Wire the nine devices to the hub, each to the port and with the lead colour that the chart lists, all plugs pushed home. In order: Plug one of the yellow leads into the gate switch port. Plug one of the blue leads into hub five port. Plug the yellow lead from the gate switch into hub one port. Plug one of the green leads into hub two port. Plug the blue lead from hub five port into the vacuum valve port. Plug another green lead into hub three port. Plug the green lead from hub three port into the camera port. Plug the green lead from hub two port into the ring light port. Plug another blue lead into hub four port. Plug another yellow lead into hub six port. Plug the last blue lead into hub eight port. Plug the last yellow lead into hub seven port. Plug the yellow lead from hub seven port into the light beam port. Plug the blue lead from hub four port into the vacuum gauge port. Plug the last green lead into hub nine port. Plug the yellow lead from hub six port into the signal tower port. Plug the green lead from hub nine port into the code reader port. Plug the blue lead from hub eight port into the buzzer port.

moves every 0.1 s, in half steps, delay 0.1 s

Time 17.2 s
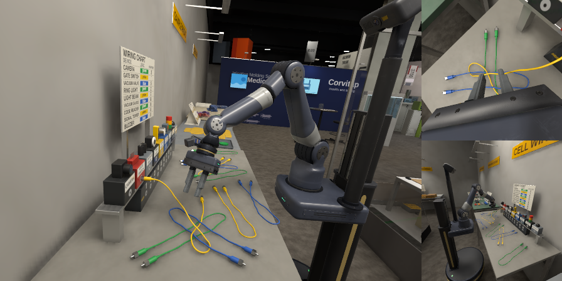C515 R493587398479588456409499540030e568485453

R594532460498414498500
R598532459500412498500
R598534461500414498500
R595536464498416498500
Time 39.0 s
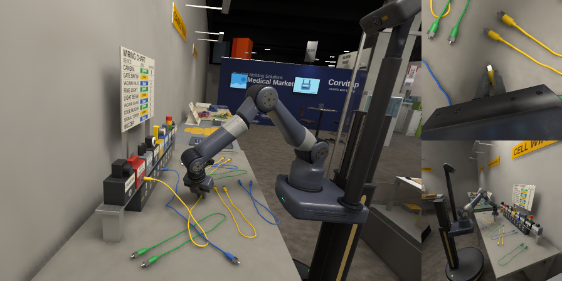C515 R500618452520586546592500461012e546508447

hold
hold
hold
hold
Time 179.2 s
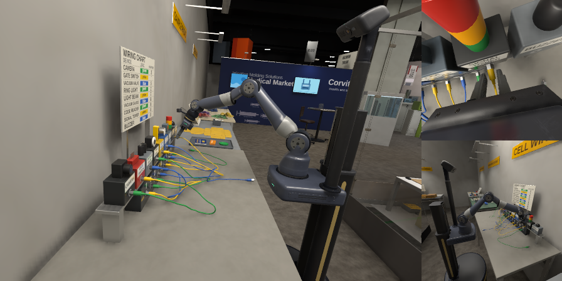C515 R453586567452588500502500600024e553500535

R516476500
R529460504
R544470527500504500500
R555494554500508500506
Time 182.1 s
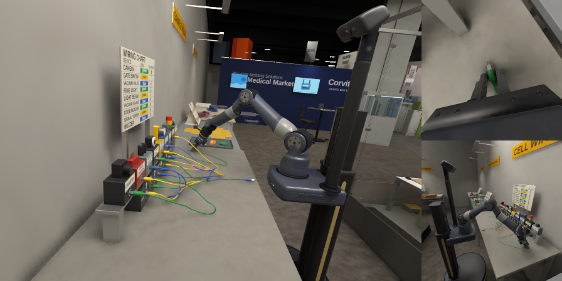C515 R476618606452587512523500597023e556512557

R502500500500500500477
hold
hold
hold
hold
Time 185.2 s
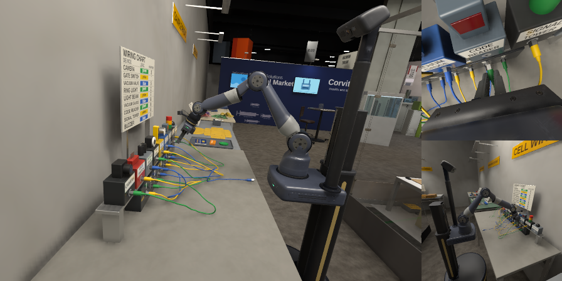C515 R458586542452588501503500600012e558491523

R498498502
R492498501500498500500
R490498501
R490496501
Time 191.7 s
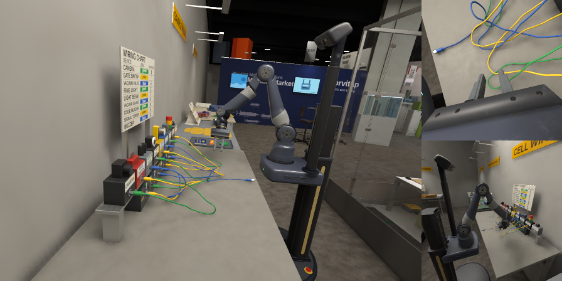C515 R517594545494587451401499511030e575478564

R565512426500420500500
R564512426500418500500
R564512428500418498500
R564512430500418498500
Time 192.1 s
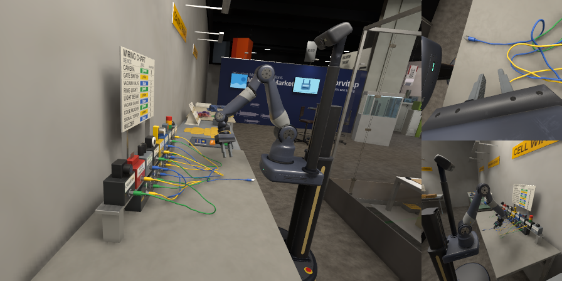C515 R533597526527587459417500445030e571479554

R562514430500420500500
R558514432500422500500
R555516439500428500500
R552518447498436500500
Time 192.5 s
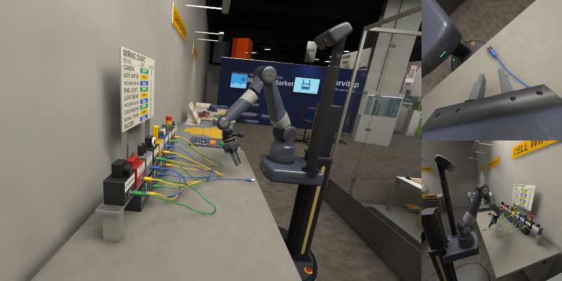C515 R547600511546587483465500407030e570482540

R544520460498452498500
R533524476500470498500
R517516490500486500500
R506504499
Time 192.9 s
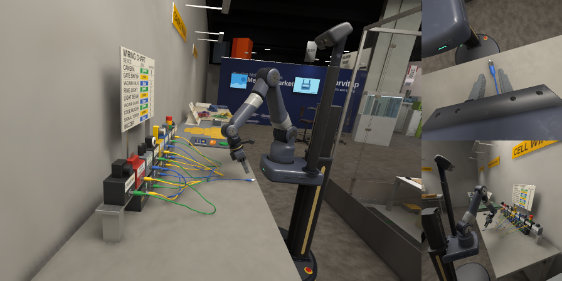C515 R556605501550587501501500400030e570485528

hold
hold
hold
hold
hold
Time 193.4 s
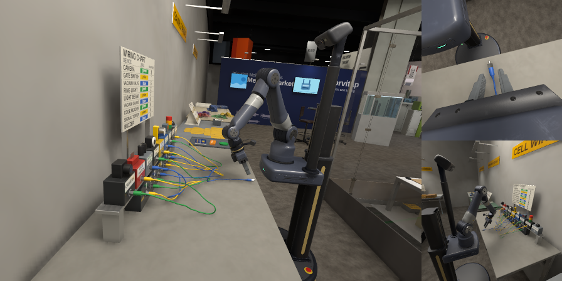C515 R557606501550587502503500400030e570486527

R500500504
hold
R500498502
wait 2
R511512505500504500493
R519522506500510500500
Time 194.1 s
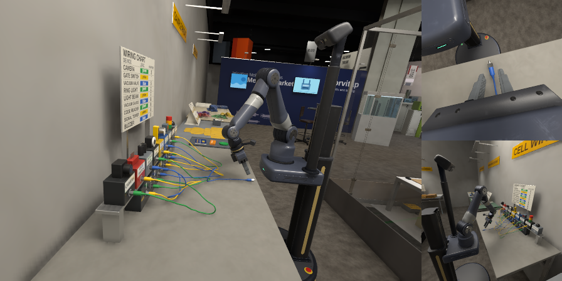C515 R557606501550587502503500400030e570486528

R517528504
R508528503498504500500
R504526503
R502522502
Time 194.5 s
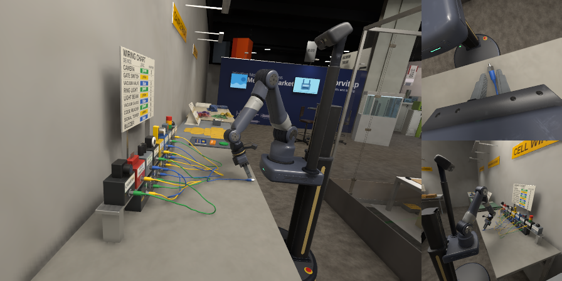C515 R560611502550587500499500400023e568488526

R500518502
R500514502
R500512502
R500508500
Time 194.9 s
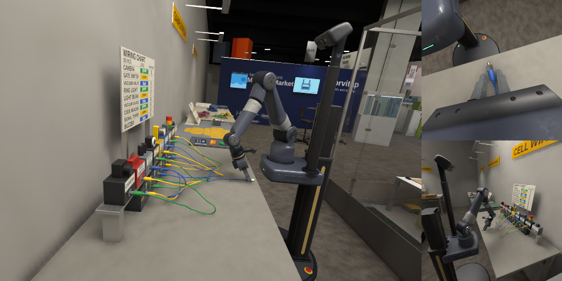C515 R560616502550586499498500400023e565490525

R500504502
hold
R502500502500500500477
hold
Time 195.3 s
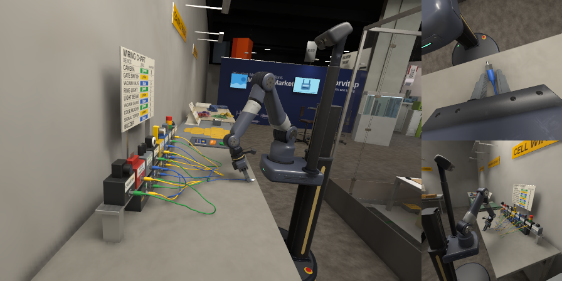C515 R560617502550587499498500400023e564491525

hold
hold
hold
hold
R500474502500502500500
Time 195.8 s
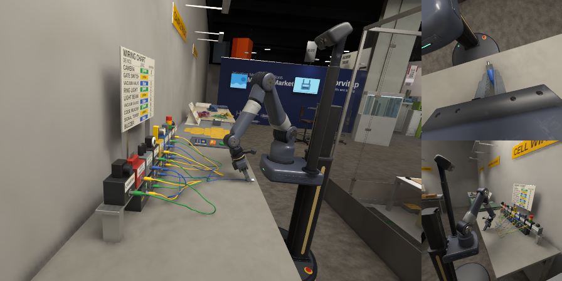C515 R560617502550586499498500400012e564491524

R499444506500508500500
R492426519500526500500
R484422534500548500500
R473426546500566500500
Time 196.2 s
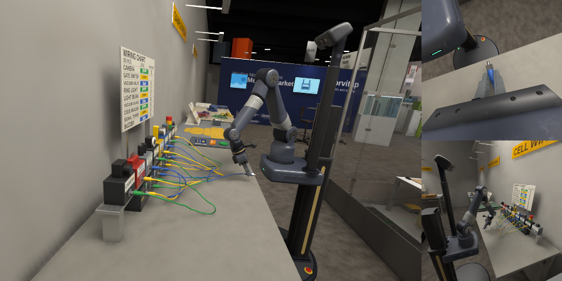C515 R559607503550587494489500401012e570485530

R468436552500578500500
R461446559500582500500
R454450566500584500500
R444462571500582500500
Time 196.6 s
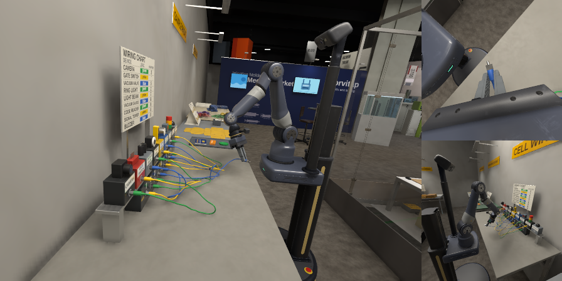C515 R551593514539587468437500422012e581475547

R433472579500582500500
R422484588502580500500
R413492595502580500500
R407496598502580502500
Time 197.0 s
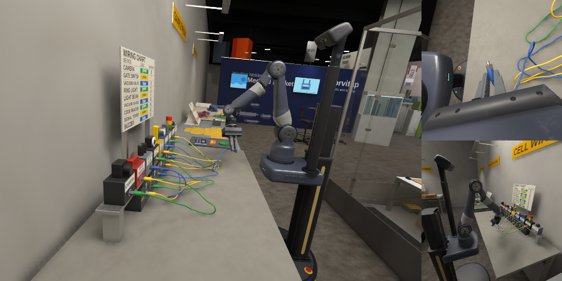C515 R536586532513586452403500474012e587473558

R408498602502580502500
R406500606502582500500
R408500604502580500500
R408500606502580502500
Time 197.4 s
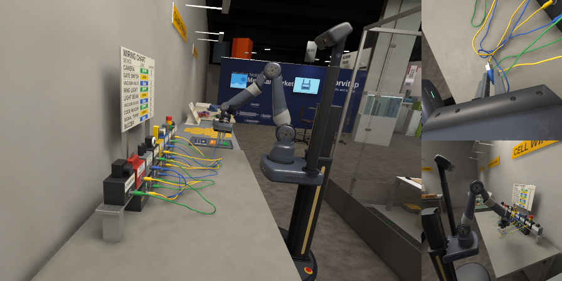C515 R519586551487587452404501527012e584474566

R410500606502578502500
R410500608502578500500
R411498610502580500500
R408498608502580500500
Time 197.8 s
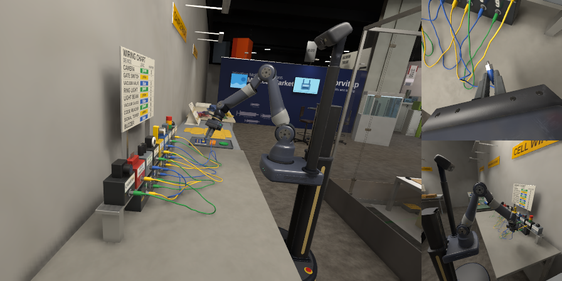C515 R499586574463587468436501577012e579477571

R409498600502574500500
R407498580502558500500
R406498554502538502500
R417500528502520502500
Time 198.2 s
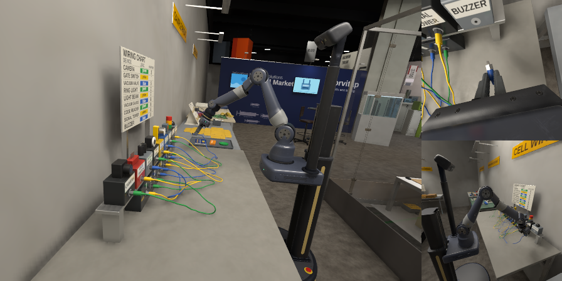C515 R477586599453588495493501600012e569483576

R438500507
R466498498502500500500
R490498497502500500500
R500498498
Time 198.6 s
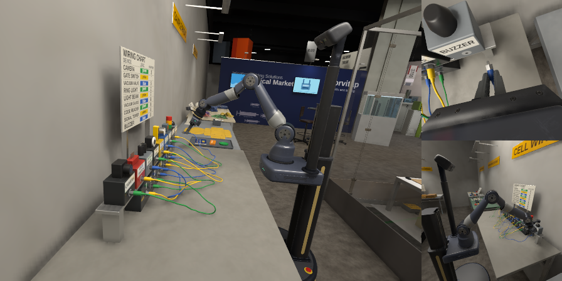C515 R463586603453588500502501600012e560490577

hold
hold
hold
R502498498
hold
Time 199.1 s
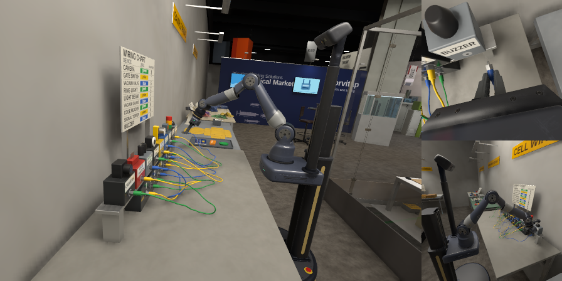C515 R463586603453588501502500600012e560490577

hold
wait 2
R498498486
R492498471500500498500
R485498461500500496500
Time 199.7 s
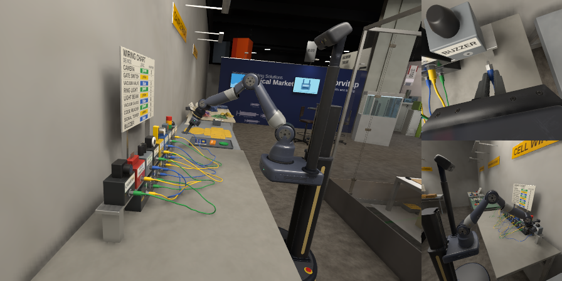C515 R462586601453588501502500600012e560490577

R483498460500500496500
R482498470
R484498482
R487498492
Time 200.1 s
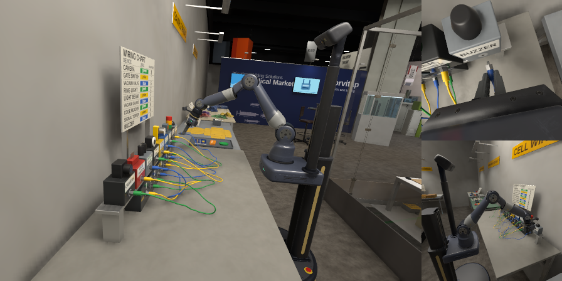C515 R458586594455589501502500600012e557491573

R488498497
R488498501
R490498501
R488496501
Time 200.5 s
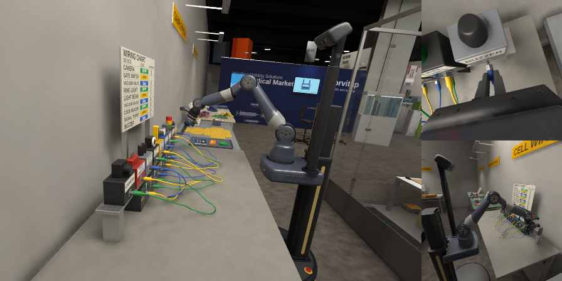C515 R455586593455589501502500600012e555493573

R486494502500500502500
R484494502
R482494502
R482494502501500506500
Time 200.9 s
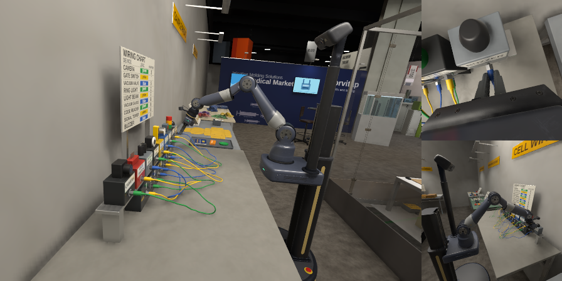C515 R454586592456590500502500600012e554495573

R484494502
hold
hold
R494496501500500504500
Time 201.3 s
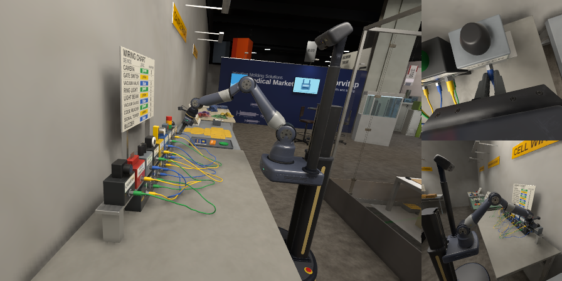C515 R453586592456590500502501600012e553495573

R500498500500500502515
R502498500500500500512
hold
hold
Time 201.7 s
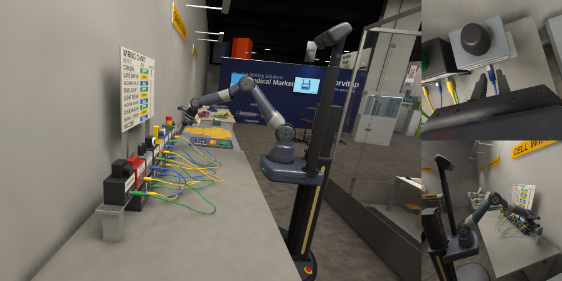C515 R453586592457590500502500600024e553495573

R506494501
R516474500
R528454495500500502500
R538446467501500506500
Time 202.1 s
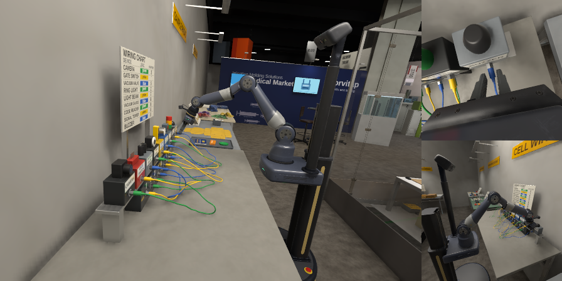C515 R454584592456590500502500600024e555493573

R547448436499500508506
R549458405499500512500
R547474390500500514500
R548480377500500516500
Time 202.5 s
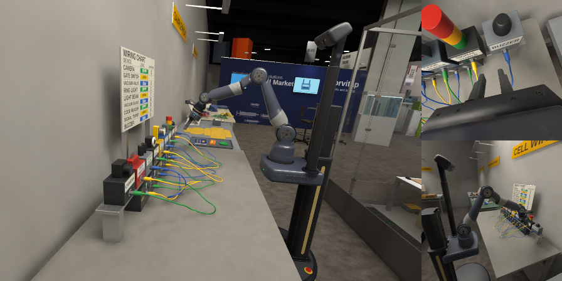C515 R464572577449586501502500600030e567483566

R546480380500500516500
R546480382500500516500
R548480381500500516500
R546478382500500516500
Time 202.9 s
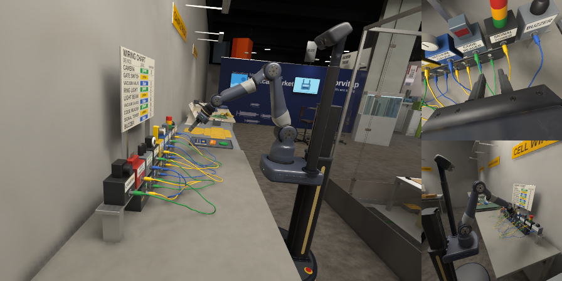C515 R474568550439579501502500600030e580475555

R544480384500500516500
R543482388498498514500
R539482403497500512500
R531486424499500510500
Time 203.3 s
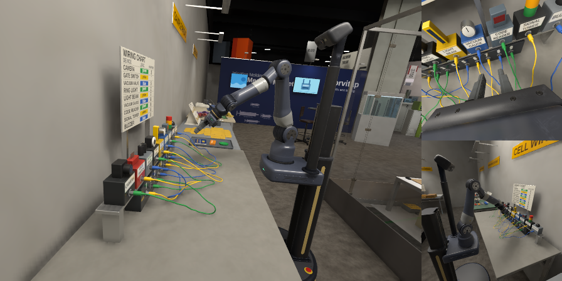C515 R484564525430572501502500600030e590472548

R523490443499500508500
R513494470
R503496492500500502500
hold
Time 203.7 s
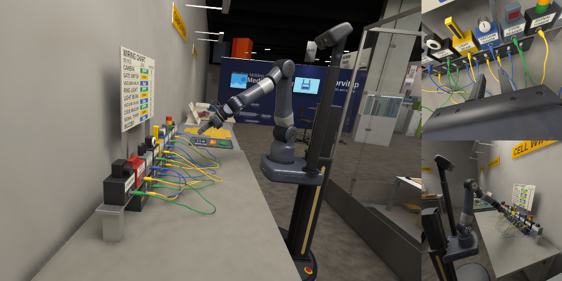C515 R488562514427568502502500600030e593471545

hold
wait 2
R500500504
hold
R500500504
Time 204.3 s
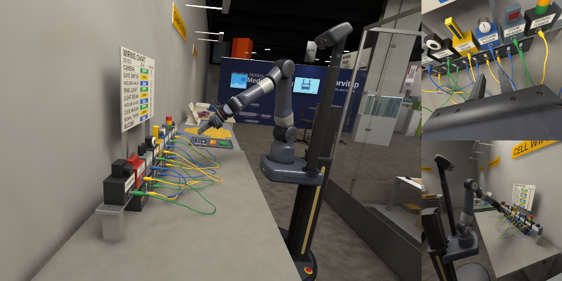C515 R488562515427568502502500600030e593471545

hold
hold
hold
hold
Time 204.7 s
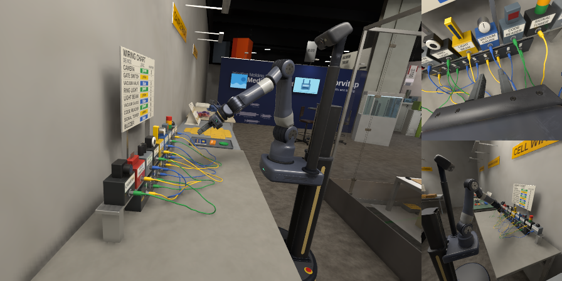C515 R488562515427568502502500600030e593471545

hold
hold
hold
hold
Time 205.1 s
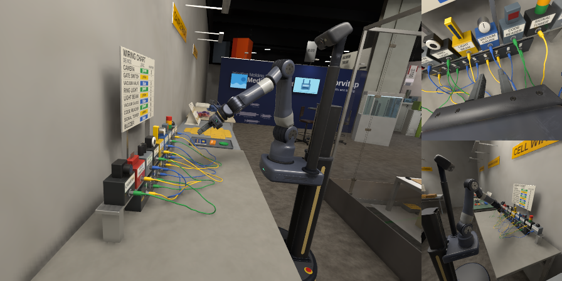C515 R488562515427568502502500600030e593471545

done
